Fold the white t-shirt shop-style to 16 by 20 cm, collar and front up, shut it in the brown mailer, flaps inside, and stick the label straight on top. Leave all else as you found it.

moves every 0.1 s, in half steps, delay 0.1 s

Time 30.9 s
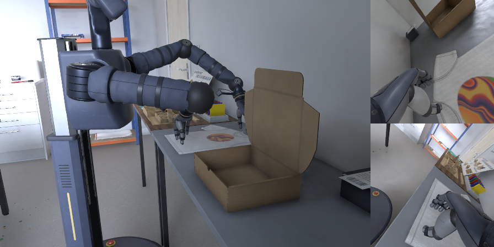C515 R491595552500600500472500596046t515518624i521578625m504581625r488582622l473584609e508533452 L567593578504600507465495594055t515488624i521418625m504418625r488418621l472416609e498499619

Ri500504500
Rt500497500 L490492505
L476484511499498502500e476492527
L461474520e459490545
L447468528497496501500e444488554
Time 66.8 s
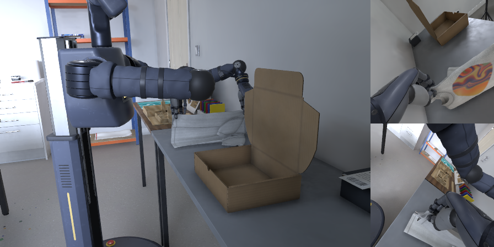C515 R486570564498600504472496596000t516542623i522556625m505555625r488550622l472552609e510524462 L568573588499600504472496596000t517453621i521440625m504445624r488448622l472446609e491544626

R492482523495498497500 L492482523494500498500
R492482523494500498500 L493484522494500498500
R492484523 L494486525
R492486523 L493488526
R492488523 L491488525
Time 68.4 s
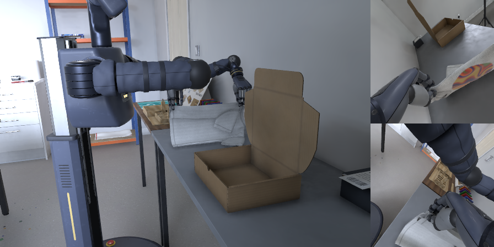C515 R484564575500600500472500596000t516542623i522556625m505555625r488550622l472552609e509519474 L564567599500600500472500596000t517453621i521440625m504445625r488448622l472446609e487541630

R506502480e505494482 L506500480498500499500
R507502478 L506502480
R505502477 L506502480
R504504479 L506502480
R506506480 L506504480
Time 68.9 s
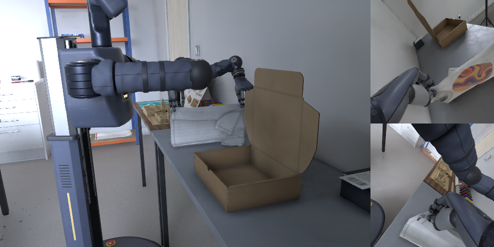C515 R485565569500600500472500596000t516542623i522556625m505555625r488550622l472552609e509519468 L566567593500600499472500596000t517453621i521440625m504445625r488448622l472446609e489542628

R505510482502498501500 L505508482503500499500
R504514483503498502500 L504512486504500500500
R504516483503500502500 L504512486504500500500
R506516483504500500500 L504512486504500500500
R505514484504500500500 L505514484506500502500
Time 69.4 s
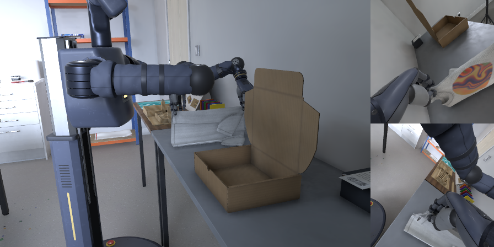C515 R487569564499600503471497596000t516542623i522556625m505555625r488550622l472552609e510523462 L567570589500600503472497596000t517453621i521440625m504445625r488448622l472446609e490543626

R504514483503500502500 L505514484
R504514483503500502500 L504512486503500502500
R504516483504500500500 L503514488506500502500
R504516483504500500500 L502514485504500500500
R505516484504500500500 L502514485503500502500
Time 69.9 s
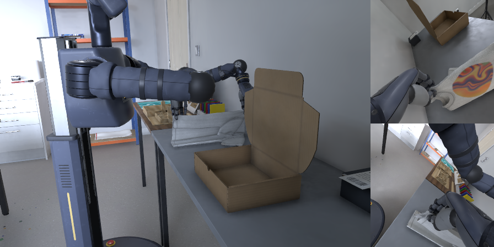C515 R488573560498600507472492596000t516542623i522556625m505555625r488550622l472552609e509527455 L568574585498600507472492596000t517453621i521440625m504445625r488448622l472446609e492544623

R504516486503500502500 L504514486504500500500
R504518486503500502500 L505516489504500500500
R503518488504500500500 L503518488
R503518488504500500500 L503516488504500500500
R503518488503500502500 L503516488
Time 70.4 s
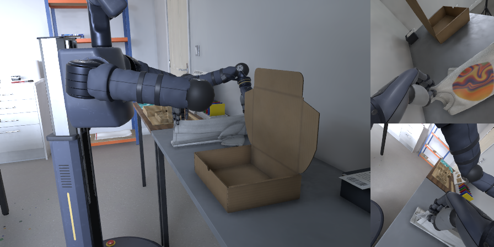C515 R489578557497599511472488595000t516542623i522556625m505555625r488550622l472552609e508532450 L569579582497599511472488595000t517453621i521440625m504445625r488448622l472446609e494546621

R504518486503500502500 L503516488503500502500
R503518488504500500500 L502518489503500502500
R503518488504500500500 L505516489504500500500
R503518488 L503516488504500500500
R503518488503500502500e495510482 L503516488
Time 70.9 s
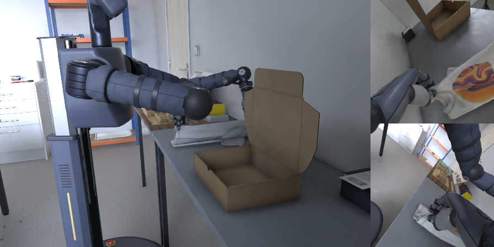C515 R490583553496599515472485595000t516542623i522556625m505555625r488550622l472552609e506537445 L570584579496599515472485595000t517453621i521440625m504445625r488448622l472446609e496547618

R504518486 L502518489504500500500
R503518488504500500500 L502518489
R503518488504500500500 L503516488503500502500
R504518486 L505516489503500502500
R503518488503500502500 L505516489504500500500
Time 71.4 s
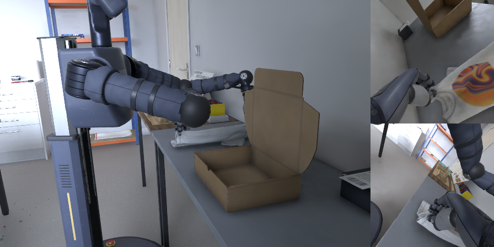C515 R491588550495598518472481594000t516543623i522556625m505555625r488550622l472552609e505540440 L571589576494598518473481594000t517453621i521440625m504445625r488448622l472446609e497548615

R503518488504500500500 L503516488504500500500
R502516485504500500500 L502516485504500500500
R504514483506500502500 L504514483504500500500
R506516483506500502500 L506514483506500502500
R506514483505500503500 L506512483506500502500e510494488
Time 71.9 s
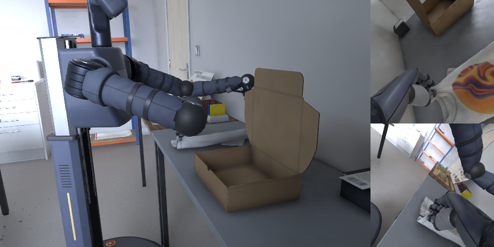C515 R492593546493597523472476593000t516543623i522556625m505555625r488550622l472552609e501545434 L572593572493597523473476593000t517453621i521440625m504445624r488448622l472446609e499549611

R505514482503500502500 L504512483504500500500
R504514483504500500500 L505512484504500500500
R504516483506500502500 L505514484506500502500
R504516483506500502500 L505514482506500502500
R506514483504500500500 L505514482506500502500
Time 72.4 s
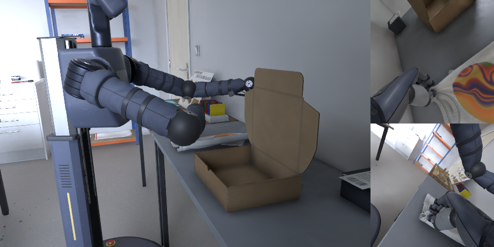C515 R493597541492596528473471592000t516543623i522557625m505556625r488550622l472552609e497550428 L574597567492596528473471592000t517453621i521440625m504445624r488448622l472446609e502549607

R505514484503500502500 L505512484504500500500
R505516484505500503500 L505512484504500500500
R504514483506500502500 L505514484506500502500
R502512485504500500500 L502512485
R502508489 L502508489502500501500
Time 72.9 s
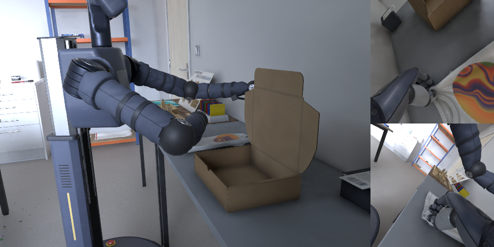C515 R494600537491594532474466590000t516543623i522557625m505556625r488550622l472552609e493554424 L575600563491594532474467591000t517453621i521440625m504445624r488448622l472446609e504549602

R500504496502500501500 L500504496
R500502500 L501500498
hold
hold
Rt505537477 Lt505467479
Rt503526486i498484493m500494496r499505500l499505500 Lt502479488i499517493m500504497r499496500l500496501
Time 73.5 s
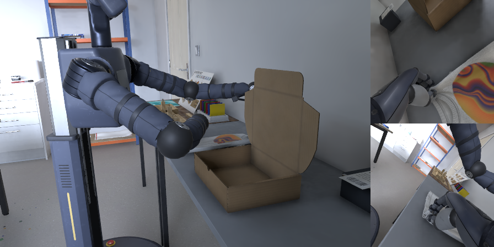C515 R495601537490594533474466590000t516543623i522557625m505556625r488550622l472552609e492555423 L575601562491594532474466590000t517453621i521440625m504445625r488448622l472446609e505549601

Rt500501498i499501498m499506499r499515501l499510501 Lt500504499i500501498m500493500r500491500l499488501
Rt499482502i500513500m499514500r500518500l500517500 Lt498522503i500490500m500486501r500482500l500485500
Rt499478502i501514500m500515501r501511499 Lt498525503i500489500m500485501r500486500l500490500
Rt500480502i500512501r501508499 Lt499521503i500490501r500491500l501492499
Rt500493500i500504500m500503500l501505499 Lt500508501i500496500m500497500
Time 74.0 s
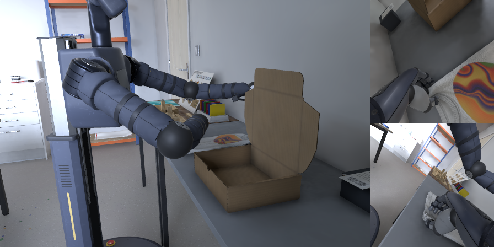C515 R495601537490594533474466590033t515523625i521571625m504571626r488568622l472570610e492555423 L575601563491594532474466590033t515477624i521429625m504429625r487430622l472430609e505549601

Rl501504500 Lt500501500i500499500
Rt500501500i500499500 Li500501500l500499500
R501500498l500501500
L501500498
R500500496 L500500496
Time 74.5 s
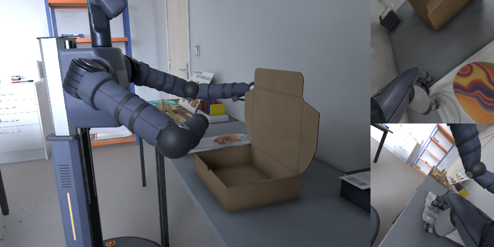C515 R495601536490594533474466590034t515522625i521571625m504571625r488572622l472573609e492555423 L575601562491594532474466590034t515478624i521429625m504429625r487429622l473427609e505549601

R500500496 L500500496
R502500494e502492497 L500500496
R502498494 L502500494
R502498494 L502500494
R502500494 L502500494
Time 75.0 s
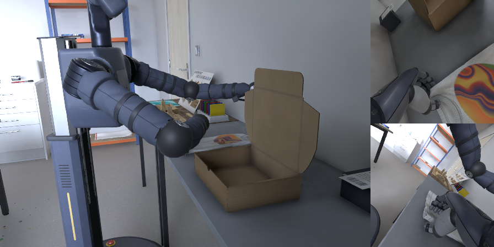C515 R495601535490594533474466590034t515522625i521571625m504571625r488572622l472573609e492554422 L576601561491594532474466590034t515478624i521429625m504429625r487429622l473427609e505549600

R502500494 L502500494
R503500492 L503498492
R502500489 L503498488
R502498485 L504498486
R504496483 L505498484
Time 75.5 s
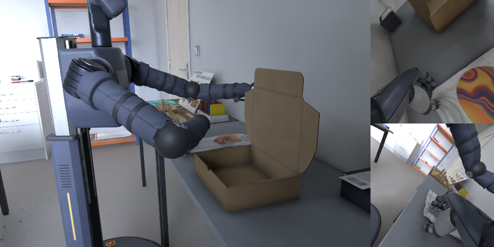C515 R496601532490594533474466590034t515522625i521571625m504571625r488572622l472573609e491554419 L576601558491594532474466590034t515478624i521429625m504429625r487429622l473427609e506549597

R505496484 L505496484
R505498484 L505496482
R505496484t500498500i500502500m500502500r500502500l500502500 L505494482t500502500i500498500m500498500r500498500l500498500
R504492483 L504492483
R505486484t500497500i500504500m500503500r500504500l500504500 L504488486t500504500i500495500m500496500r500496500l500496500
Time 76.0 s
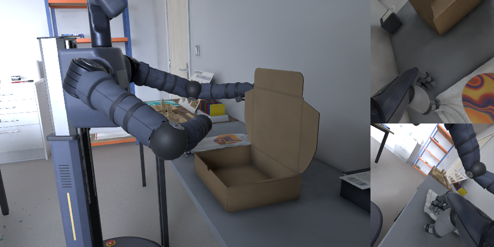C515 R497600528490594533474466590037t515521625i521572625m504573625r488573622l472575609e489553416 L578599554491594532474466590037t515479624i521428625m504427625r487427622l473425609e508548593

R505478489t500496500i500504500m500503500r500504500l500504500 L503478488r500496500l500496500
R503468492m500503500 L504468490t500504500i500496500m500497500r500496500l500496500
R500458496t500495500i500504500m500505500r500504500l500504500 L500458496t500504500i500496500m500496500r500496500l500496500
R499452497t500497500m500503500 L498450499t500504500r500497500
R499450502t500496500i500504500m500504500r500504500l500504500e512468496 L501448503t500504500i500496500m500496500r500496500l500496500
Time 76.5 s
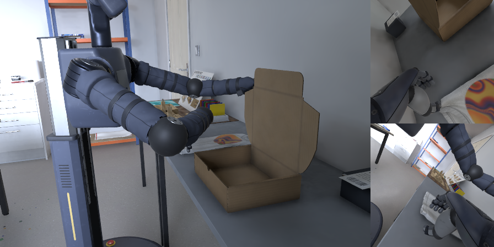C515 R498590525490594533474466590048t515515625i521578625m504579625r488579622l472581609e489548413 L578590551491594532474466590048t515485624i521421625m504421625r487421622l472419609e509544593

R498454503t500497500i500503500 L500452504
R498472503 L498472503
Rr500501500
hold
hold
R505500503498506499500 L493500503500506500500
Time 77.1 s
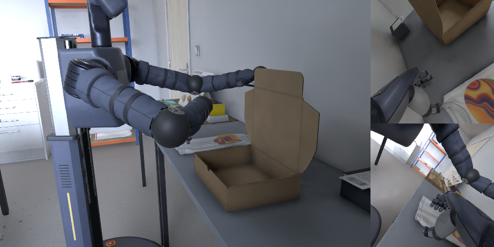C515 R498584526490594533474466590053t515513625i521581625m504581625r488582622l472583609e491544413 L578583552491594532474467590053t515487624i521419625m504419625r487418622l472416609e510541594

R509498508497512501500 L485498509497512501500
R511496512494518501500 L476498516494518501500
R515496514493522500500 L471498519494522501500
R514496516493524500500 L468498520494524501500
R516498515493526500500 L468498520493526500500
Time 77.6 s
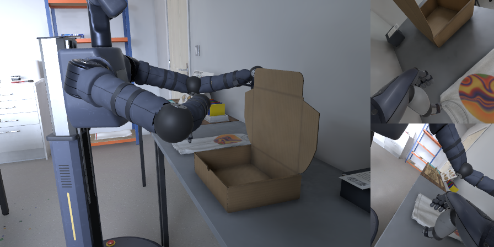C515 R501583529494595530488470595053t515513625i521581625m504581625r488582622l472583609e494539415 L573583555495595530488470595053t515487624i521419625m504419625r487418622l472416609e507544600

R516498515493526500500 L470498521493526500500
R515498514493524500500 L468498520493524503500
R516498515494524501500 L469496518493524503500
R516496515494526501500 L470498521493524503500e486500526
R516496515494526498500 L470498521494524501500
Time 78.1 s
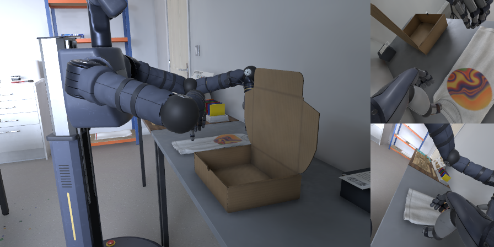C515 R506583533500597524511476596053t515513625i521581625m504581625r488582622l472583609e497537419 L564582561501597524512476596053t515487624i521419625m504419625r487418622l472416609e502546608

R516498515494526498500 L468498520494526501500
R515498517493526500500 L468498520493526503500
R516496515493524500500e514502530 L471498519492524502500
R516498515493524500500 L471498519492524502500
R516498515493526500500 L469496518494524501500
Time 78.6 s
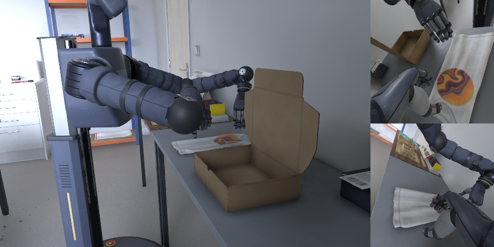C515 R511582537505598517534482592053t515513625i521581625m504581625r488582622l472583609e500539426 L556582566505598517535482592053t515487624i521419625m504419625r487418622l472416609e498547615

R516500515494526501500 L469500518496524502500
R518502516494526501500 L471504515495526504500
R520506517496524502500 L474506512495526504500
R523508517496524502500 L473508509497524505500e493490515
R523510517496526502500 L471510508498524503500e493484519
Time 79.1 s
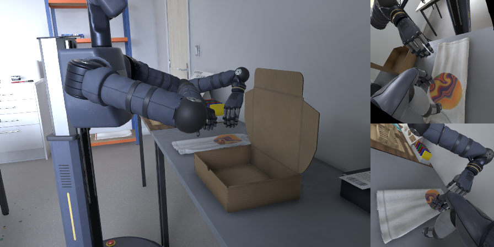C515 R516583541506599511556488582053t515513625i521581625m504581625r488582622l472583609e503542436 L548583570506599511557488581053t515487624i521419625m504419625r487418622l472416609e495547619

R523510517498526503500 L473508509498526503500e494482517
R523510517498526503500 L472508506497526505500e496482514
R523508517496524502500 L474510507497524505500e496482514
R521508518496524502500 L474510507497524505500e495486511
R521510518498526503500 L473510509497526505500e495492508
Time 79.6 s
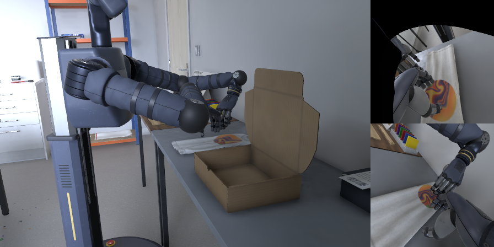C515 R523586545505600506575492566053t515513625i521581625m504581625r488582622l472583609e504545446 L541586572505600507575492566053t515487624i521419625m504419625r487418622l472416609e494543623

R523510517498526503500 L471508508498526503500e496490510
R523510517496526502500 L472508506498524503500e495488511
R523508517496526502500 L474508507497524505500e495492508
R523508519498524503500 L472510506497526505500e498488506
R523510517498524503500 L472510506498526503500e496484510
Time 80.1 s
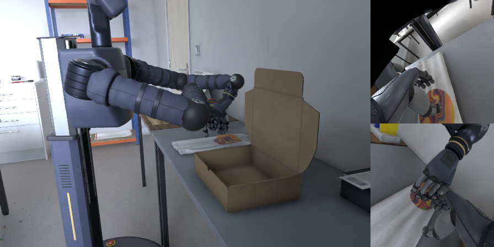C515 R529588550502600503589497545053t515513625i521581625m504581625r488582622l472583609e505546457 L533588574502600503589497545054t515487624i521419625m504419625r487418622l473416609e493540625

R521512516496524502500 L474512507498524503500e496484510
R517524513496520502500 L480524506498520503500e500490504
R511536509499514502500 L486536503498514503500e501502498
R505542503 L492540502499506502500
R502538501 L497538501
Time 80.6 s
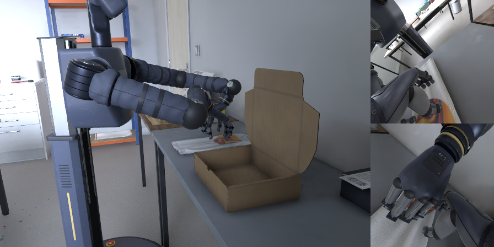C515 R534595554500600500596500528053t515513625i521581625m504581625r488582622l472583609e503550465 L527595576500600501596500528054t515487624i521419625m504419625r487418622l473416609e492539626

R500522500 L500522500
L500506500
hold
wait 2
R501502498 L500502500
R500504500 L500506500
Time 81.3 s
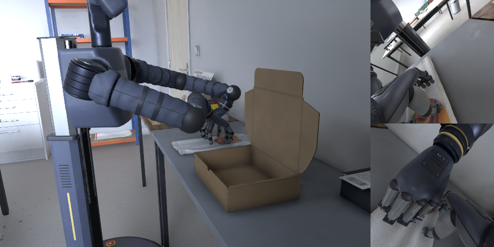C515 R534599554500600500596500529053t515513625i521581625m504581625r488582622l472583609e503551465 L527599576500600501596500528054t515487624i521419625m504419625r487418622l473416609e492540626

R500506500 L500508500
R500504500 L500506500
R498504499 L498506499
L498506499
R500502500 L501506498
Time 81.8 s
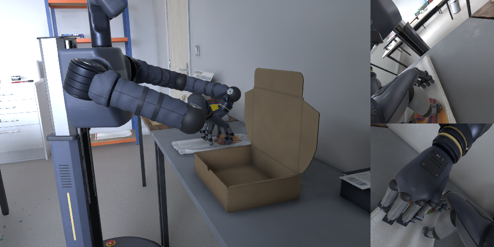C515 R534601554500600500596500529053t515513625i521581625m504581625r488582622l472583609e503552465 L527601576500600501596500528054t515487624i521419625m504419625r487418622l473416609e492541626

R500504500 L501504498
R500504500 L500504500
R500502500
R500502500 L500504500
R500504500 L500504500
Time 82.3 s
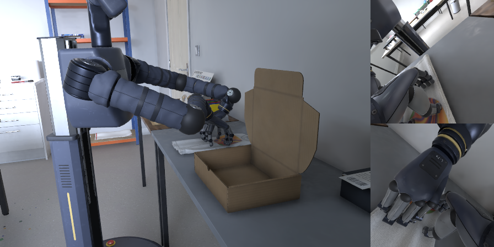C515 R534601554500600500596500529053t515513625i521581625m504581625r488582622l472583609e502552465 L527602576500600501596500529054t515487624i521419625m504419625r487418622l473416609e492541625

R500504500 L500504500
R500504500t500501500r500496500l500497500 L500504500t500498500r500503500l500503500
R500504500t501509499i500495499m500497499r500494500l500494500 L500504500t501492500i500503500m500502500r500506500l500506500
R500504500t501517498i500491499m500495499 L500506500t501486499i500507500m500503500
R500504500t501521496i500489499m500493499r500496500l500496500 Lt501483497i500509499m500505499l500503500
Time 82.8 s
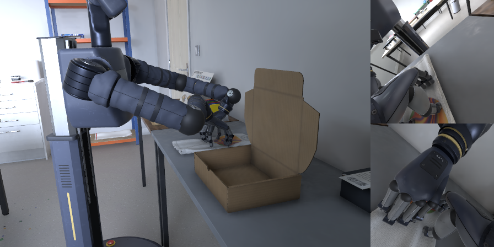C515 R534602554500600500596500529046t515518624i521578625m504579625r488577622l472579609e502553465 L527603576500600501596500529048t515483624i521420625m504420625r487422622l473421609e492542625

R500504500t500511498r500495500l500496500 Lt501489498m500505499r500504500l500504500
R500506500t500502500m500495500r500494500l500494500 L500506500t500497500m500504500r500505500l500505500
Rt500497501r500494500l500494500 L500506500t500502501i500502500r500505500l500505500
Rt500496502i500499501r500495500l501495500 Lt500504502m500502501
Rt500496502 L502508501r500503500l500503500
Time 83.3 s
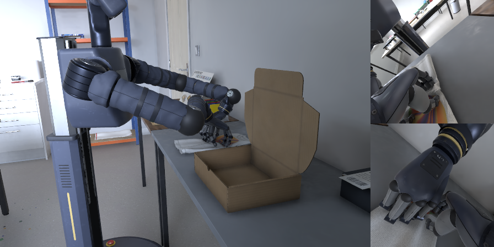C515 R534603554501600501596499529025t516530622i521570624m504571624r488569622l472571609e502553465 L527603576500600501596500528030t516472623i521427625m504426624r487429622l473427609e492542625

R500506500m500499501r500498500l500498500 Lt500503501
Rt500498500r500498500l500498500 Lm500501500r500502500l500502500
Rt499496500i500501500m500501500r500502500l500502500 Lt500505500i500499500m500500501r500499500l500499500
Rt499492500i500505500m500504500r500508500l500507500 Lt500508501i500497501m500498501r500494500l499494500
Rt500490500i500507500m500506500r500511500l500511500 Lt500510501i500496501m500496501r500491500l500491500
Rt500492501i500507501 Lt500509501i500495501l500493500
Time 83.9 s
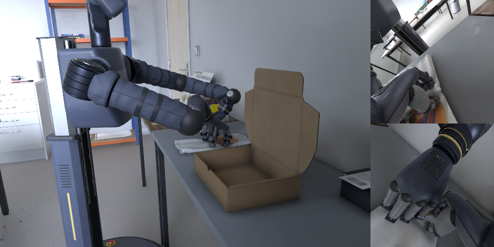C515 R534603554501600501596499529034t515523624i521571625m504573625r488572622l472573609e502553465 L527603576500600500596500528035t515476624i521427625m504426625r487427622l472425609e492542625

Rt500493501i500506501m500505501 Lt500508500m500496500
Ri500506501 Lt500507500i500495500m500496500
Rt500496500 L499508502t500506500
Rt500499500i501503500m500501500r500498500l500498500 Lt500501500i500499500r500503500l500503500
Lt501490499i500505499m500502500r500506500l500506500
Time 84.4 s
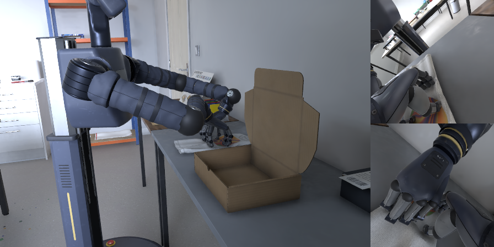C515 R533602554501600501596499529046t515516624i521576625m504577625r488577622l472579609e502553465 L527603576500600501596500528047t515485624i521423625m504422625r487422622l473421609e492542625

Rt500506500i500498500m500499500r500494500l500494500 L502508501t502477496i500512498m500505499
R501506498t501515497i500493499m500496499 Lt503467491i499518497m500509499
Rt501522495i500489498m500494499 Lm500508499r500503500l500503500
Rt501515497i500491499m500494499r500497500l500497500 L500508500t501492498i500507499m500505500r500505500l500505500
R501504498t500504500i500496500r500496500l500496500 Lt500504503i500503500r500507500l500507500
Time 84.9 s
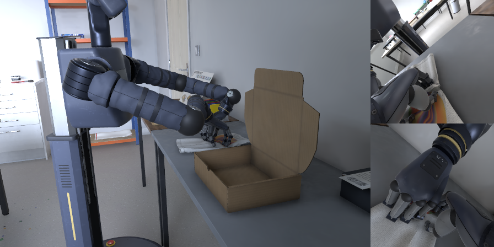C515 R534603554501600501596499529021t516534621i521568624m504572624r488571622l472573609e502553465 L527603576500600500596500528007t517456618i520437623m504432623r487430622l473428609e492542625

Rt500497502r500495500l500495500 Lt499507504i500501501m500501501
R501506498t499496502m500498501r500496500l500496500 Lt499506503i500500501r500504500l500504500
Rt499495501i500501501m500500501r500499500l500499500 Lt499508502i500497501m500499501r500499500l500499500
Rt499491501i500504501m500502501r500505500l500505500 Lt499512502i501493501m500496501r500494500l499494500
Rt499489501i500507501m500504500r500508500l500508500 Lt500515503i501490502m500494502r500491500l500491500
